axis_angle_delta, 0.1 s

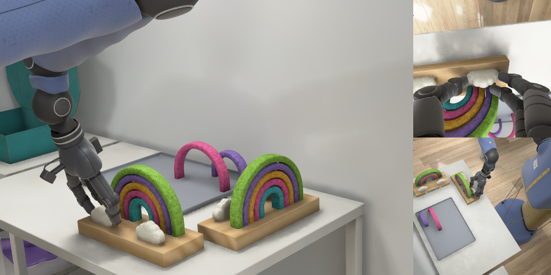R 550 -26 865, 33 16 -93, -26 96 8, 52, tips 0 -40 176, 15 42 178, -15 27 176. Camera 280 -1357 1389, 34 90 -27, 93 -37 -6

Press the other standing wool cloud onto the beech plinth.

position: 0.1 0.2 -1.4; rotation: 0.56 0.81 0.16 0.2; gripper: 3.7; thumb: 0.0 1.4 -0.2; index: 0.0 -1.6 -0.2; middle: 0.0 0.0 0.0
